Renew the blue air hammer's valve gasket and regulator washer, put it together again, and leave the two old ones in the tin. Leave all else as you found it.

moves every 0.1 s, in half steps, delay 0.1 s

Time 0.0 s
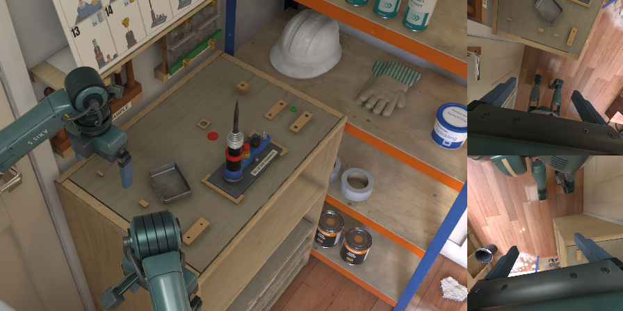C550 R480719354500600501417500555110e498695289 L444719426501600500584499445110e387701392

hold
R500496500 L500496500
R500486500e500486500 L500486500e500486500
R500474500e500472500 L500474500e498470501
R500460500e500460500 L500460500e500460500
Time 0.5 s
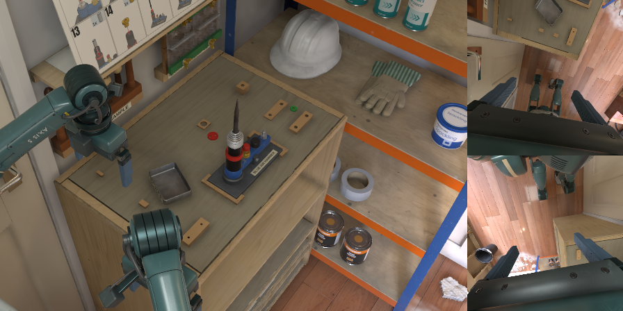C550 R480718354500600501417500555110e497695289 L443718426501600500584499445110e388700392

R500450500e499456502 L500450500e509458496
R500446500e497454503 L500446500e513454488
R500452500e499456502 L500452500e508454492
R500458500e500458500 L500456500e501456498
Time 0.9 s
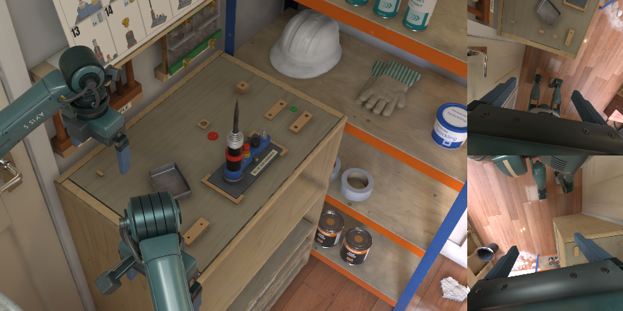C550 R480707354500600501417500555110e497686289 L443707426501600500584499445110e389691391

R500458500e502458499 L500458500e500458500
R500458500e500458500 L500458500e500456500
R500458500e500458500 L502458499e500458500
R500460500e500458500 L500458500e499458502
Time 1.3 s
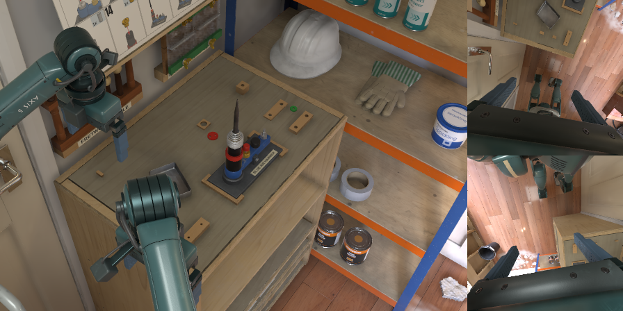C550 R480699354500600501417500555110e497677289 L443699426501600500584499445110e389682390

R500458500e500458500 L500458500e500456500
R500458500e500458500 L500458500e500456500
R500458500e500456500 L500458500e499458502
R500458500e500456500 L500458500e497458503
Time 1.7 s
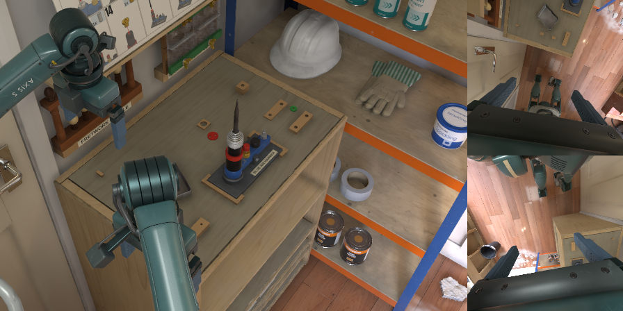C550 R480689354500600501417500555110e497668289 L444689426501600500584499445110e389673390

R500464500e501458498 L500464500e490460511
R500476500e505464495 L500476500e486464510
R500490500
L500498500
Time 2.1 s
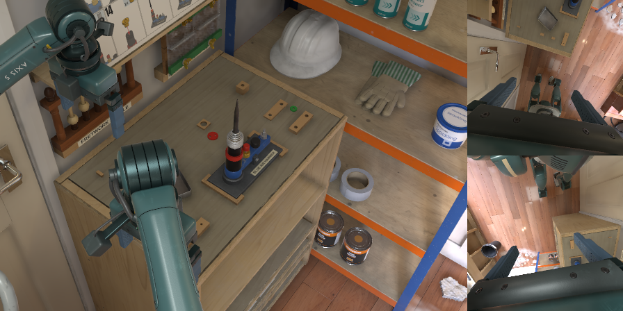C550 R480683354500600501417500555110e497659289 L443683426501600500584499445110e388665392

hold
hold
hold
hold
R500504500498502501500
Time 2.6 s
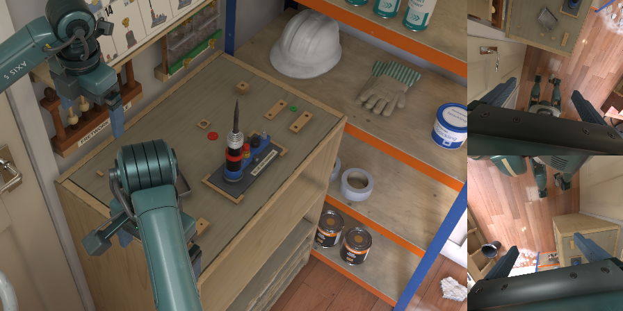C550 R480683354500600501417500555110e498659289 L443683426501600500584499445110e387664392

R501514502496506501500e510504508
R499524504494512500500e518510514
R499532504493516498500e523514519
R497540505491522498500e526520522
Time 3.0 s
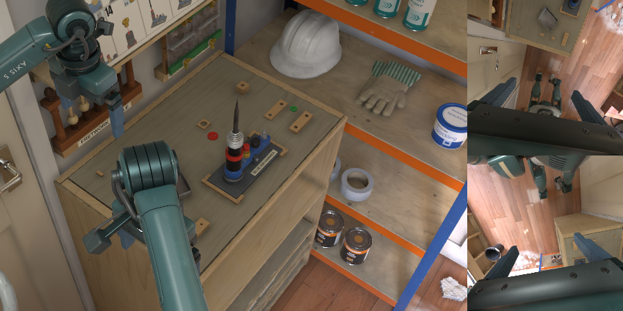C550 R480685355500600498419501559110e499660290 L443683426501600500584499445110e387664392

R497550503491526498500e532524527
R497556503489528497500e537530530
R496560501490532494500e542534533
R496564499490536494500e544542534
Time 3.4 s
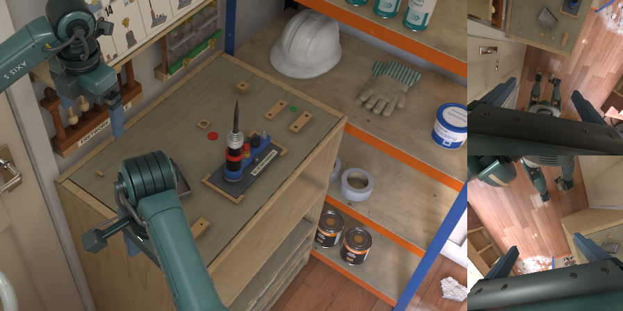C550 R479697356501600490433508574110e506665295 L444683426501600500584499445110e387664392

R495566495492538494500e545548532
R494568493494542493500e545552530
R496566491498544492500e544556528
R495566489500546492500e544562526
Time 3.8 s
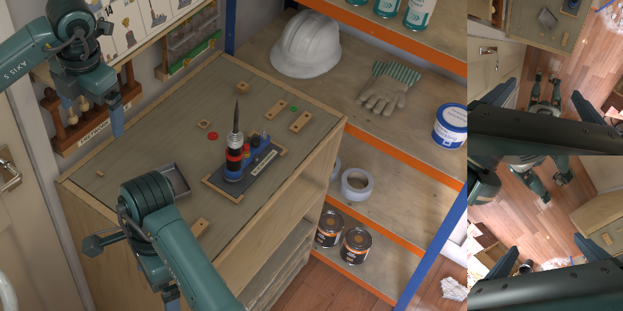C550 R478711355503599485457514589110e515674302 L444683426501600500584499445110e387664392

R495562487502548491500e541566522
R494560485504548493500e538566519
R494556485507548494500e535566514
R494552485509550496500e531564508
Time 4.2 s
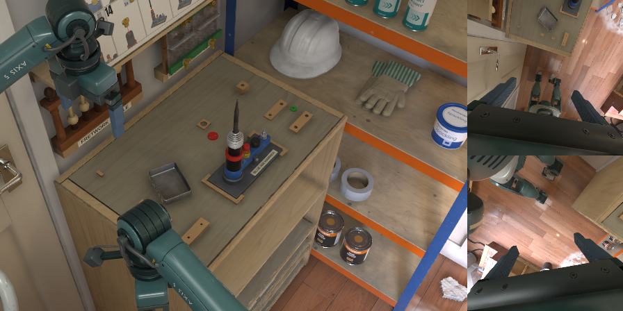C550 R477724352503599487490514599110e524687307 L443683426501600500584499445110e387664392

R494548485509548496500e526560506
R496544485510546497500e523560502
R496538486508544500500e520556499
R497534488508542500500e517548495
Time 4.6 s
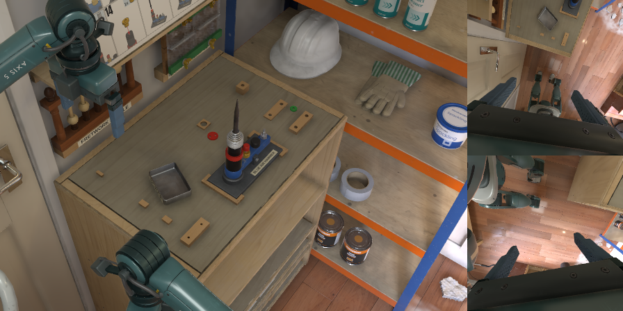C550 R476734349502600493525506597110e529700308 L443683426501600500584499445110e387664392

R497528488508536500500e514544496
R497524490506532500500e511536495
R498518492504526501500e509526494
R498514494504518501500e505522497
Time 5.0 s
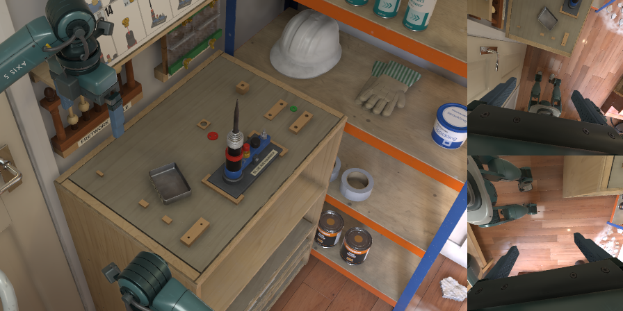C550 R476740347500600498549501587110e532710307 L444683426501600500584499445110e387664392

R499508496502510501500
R499504498500506500500
R500500500500502500500
hold
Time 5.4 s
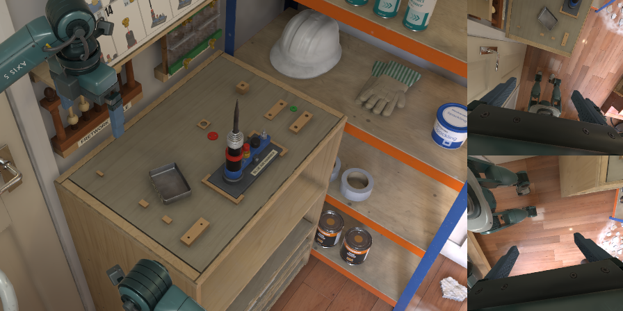C550 R476741346500600500555500584110e533712306 L444683426501600500584499445110e387664392

hold
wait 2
B500498502
B501496504
B502494506
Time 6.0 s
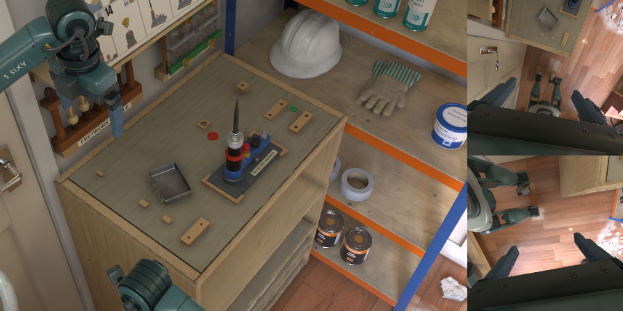C550 R476741346500600500554500584110e533712306 L443683426501600500584499446110e387664392

B503493508
B503491510
B503489512
B503487514
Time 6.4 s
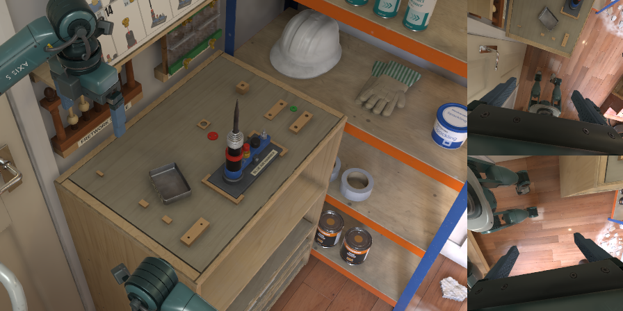C550 R478741347500600500553500585110e536712309 L444683426501600500585499447110e388664391

B504485516
B505483517
B506482519
B506481521
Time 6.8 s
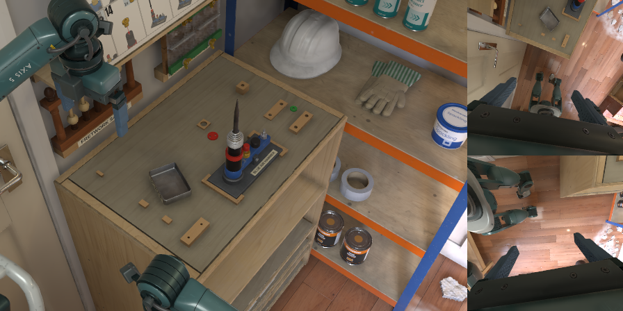C550 R483741349500600500548500588110e542712313 L445683426501600500588499452110e391664388

B507479523
B507477525
B507475527
B508474528
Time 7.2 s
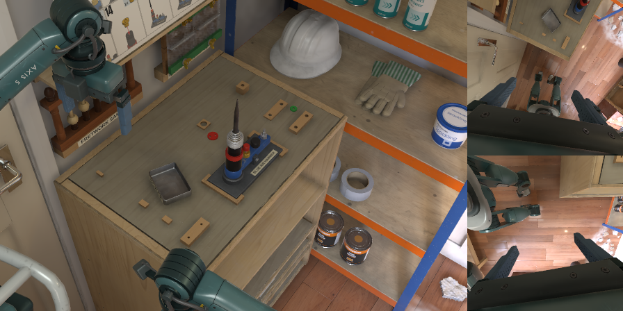C550 R489741352500600500542500591110e551712319 L446683426501600500591499458110e394664385

B509472529
B509471531
B509470533
B510469534
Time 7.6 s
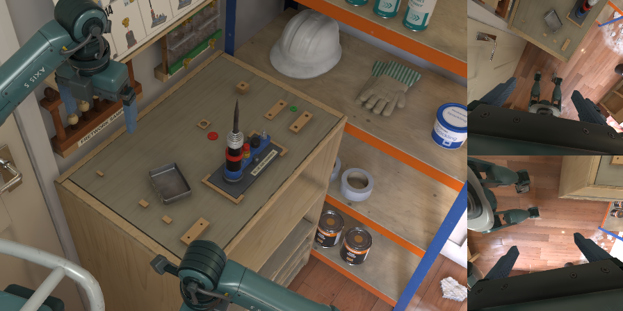C550 R496741355500600500535500594110e561712329 L447683426501600500594499465110e400664380

B511467535
B511466537
B511465538
B511464539
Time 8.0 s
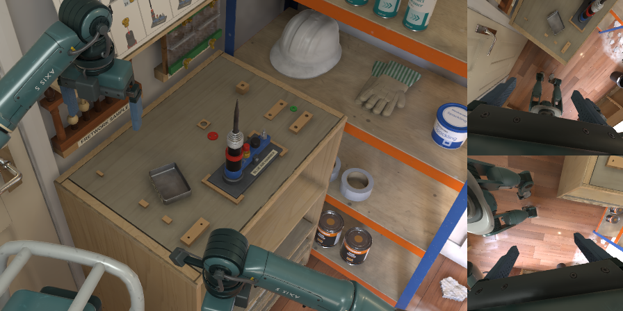C550 R505741361500600500525500597110e572712341 L449683426501600500597499475110e406664376

B512463539
B512463541
B513462542
B513461543
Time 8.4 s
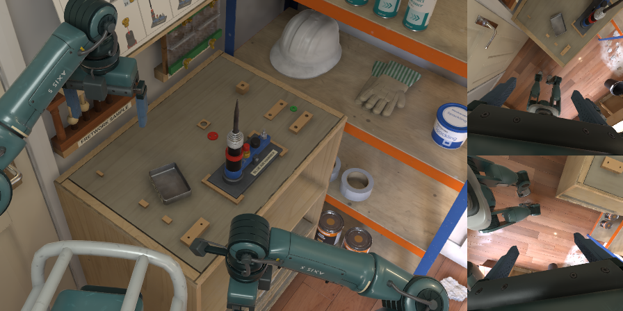C550 R515741369500600500513500599110e583712356 L451683427501600500599499487110e414664372

B513460543
B513459543
B513459544
B513459545
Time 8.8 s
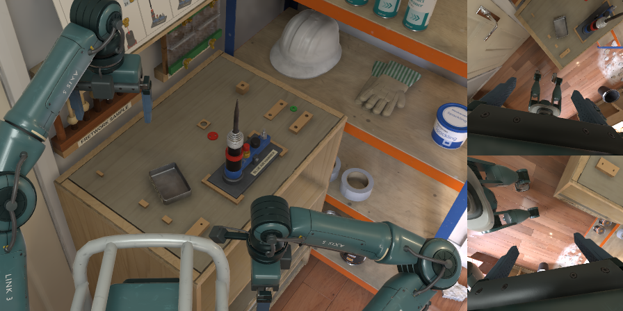C550 R524741378500600500500500600110e592712374 L453683427501600500600499500110e423664369

B513458545
B514458545
B514458546
B514458546
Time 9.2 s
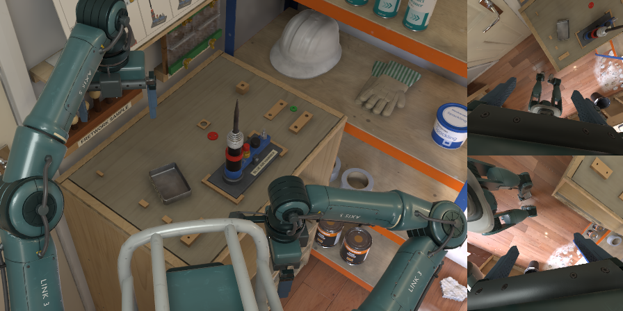C550 R531741389500600500487500599110e600712394 L455683428501600501599499513110e433664366

B514458546
B514458545
B514458545
B513458545
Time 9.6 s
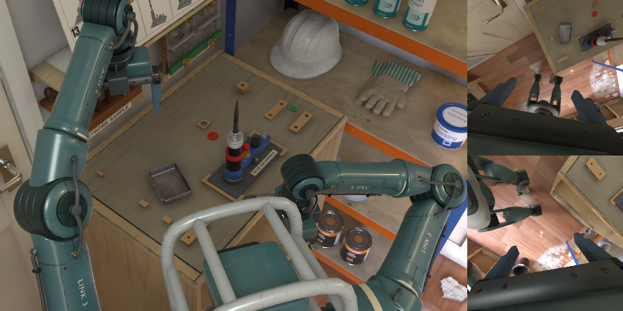C550 R537741400500600500475500597110e605712415 L456683430501600501597499525110e443664365

B513458545
B513459545
B514459544
B513460543
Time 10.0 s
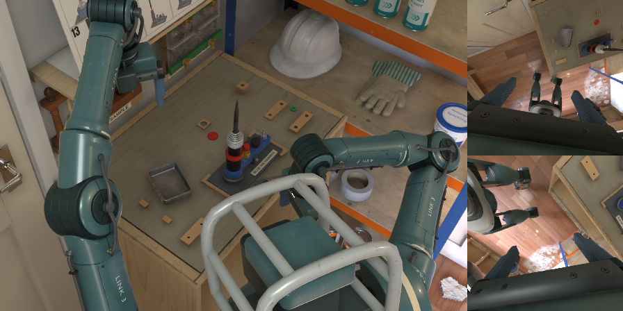C550 R542741413500600500461500592110e608712436 L458683431500600501592499539110e454664365

B513461542
B513462542
B513462541
B512462540
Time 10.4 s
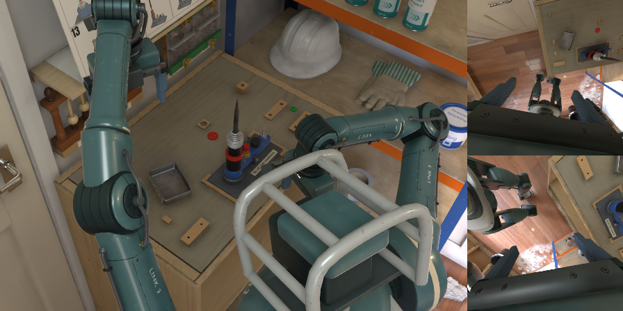C550 R545741424500600500452500588110e607712456 L460683433500600501588499548110e463664367

B511464539
B511465538
B511466537
B511467536
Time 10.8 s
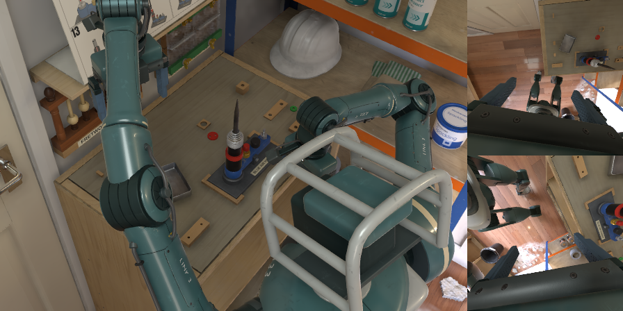C550 R547741436500600500442500581110e605712474 L461683435500600501581499558110e472664370

B510468535
B509469533
B509471531
B509472530
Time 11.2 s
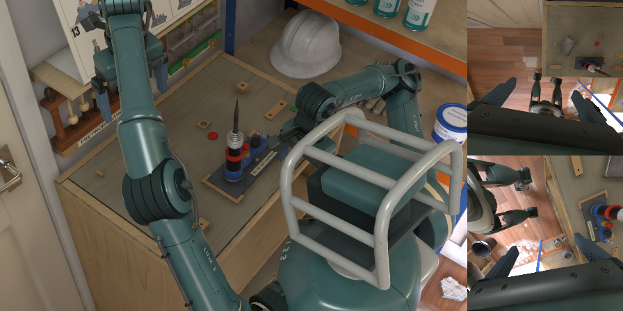C550 R547741447500600500433500574110e600712490 L461683436500600501574499567110e479664373

B508474529
B507475527
B507477525
B507478523
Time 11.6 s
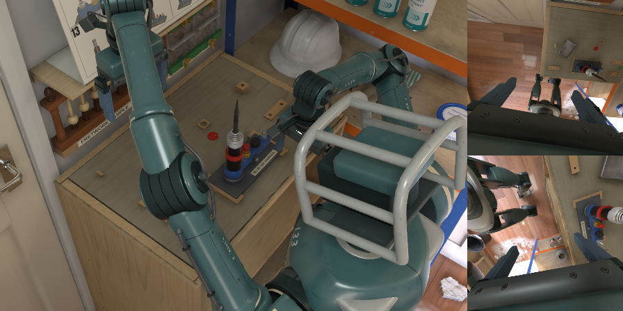C550 R546741455500600500427500569110e596712503 L462683437500600501569499573110e485664376

B507480522
B506481520
B505483518
B504485516
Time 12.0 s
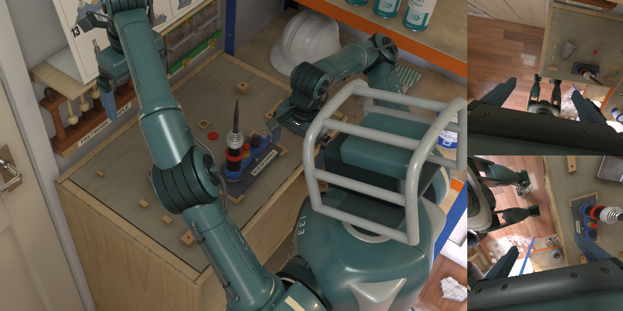C550 R545741462500600500423500564110e592712513 L462683439500600501564499577110e489664378

B504487515
B503488513
B503490510
B502492508
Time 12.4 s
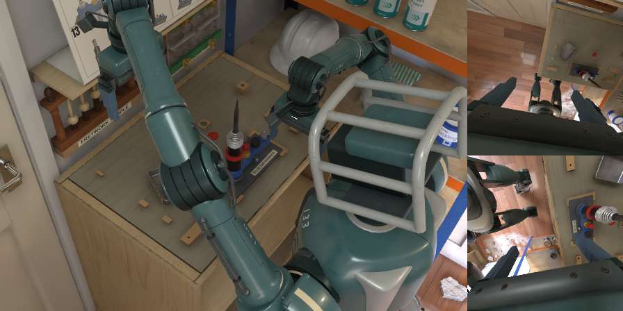C550 R544741465500600500421500561110e588712519 L462683439500600501561499579110e492664380

B502494507
B501496505
hold
hold
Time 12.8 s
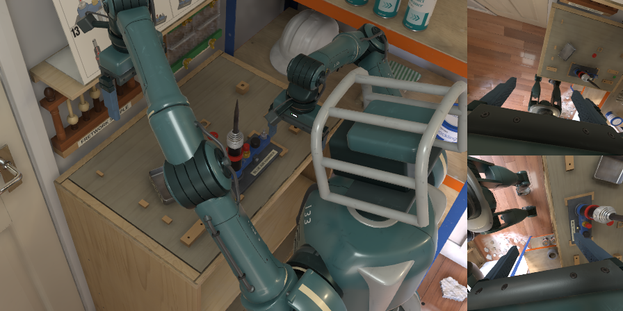C550 R544741467500600500420500559110e587712522 L462683439500600501559499580110e493664381

hold
hold
hold
R501488518e519490501 L499520498497492495460
R499474537e539478500 L498544492492482486460e470514487
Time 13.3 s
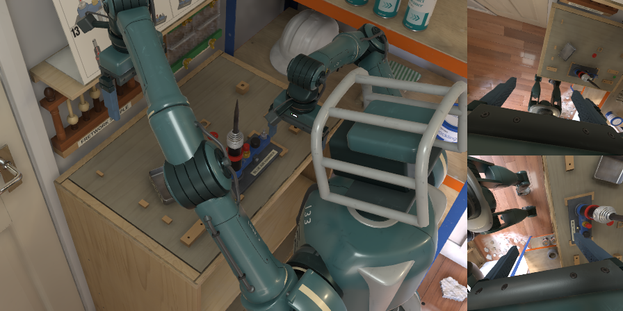C550 R544741467500600500420500559110e587712522 L462683439500600501559499580110e493664381

R499466550e549470500 L497580482485466475460e453524479
R499466552500502500500e550468495 L499610473479452466464e447530472
R500464554e548468494 L511626464470442462500e444536469
R500462554e543468491 L526626458464438464500e441542464
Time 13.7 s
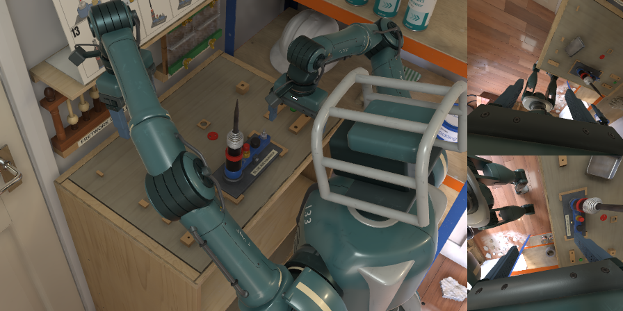C550 R544735476500600500420501560110e596707522 L462698436517598493540500592078e485668377

R496464555e537470490 L538618457458436467500e441546464
R491464554e528470489 L545606459456434472500e450544467
R485468553502502501500e518468489 L547590465451436480500e458542474
R476472552e507468488 L549576473448436484500e464542480
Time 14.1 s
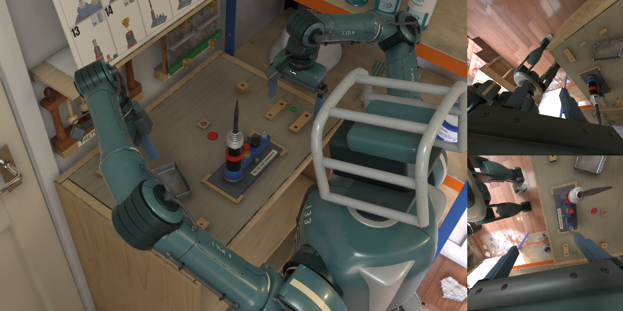C550 R543727487500600499420501560110e604701520 L469723428546587481498523597060e473677370

R465478548e495464487 L547562484448438489500e468542490
R456482546e480470489 L542556495446438491500e472544497
R453486541e469478492 L538546511443436494500e476542510
R454490537e469480492 L534540526441434495500e480542520
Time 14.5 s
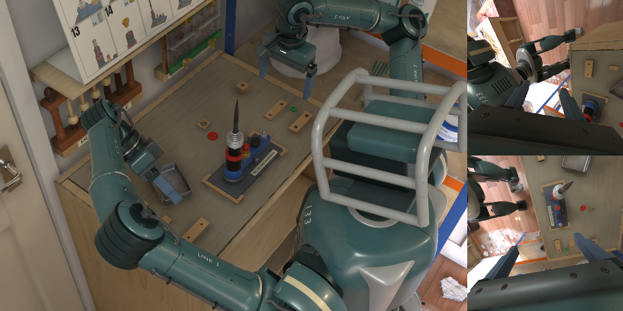C550 R538723496500600500420500561110e603694517 L478736424562574475466554577060e467686367

R462492528e475478490 L528534542439434495500e486544533
R473494522e481484490 L523532558437436496500e489546544
R485496512 L523530574433436495500e494554557
L523528589430434493500e500554564
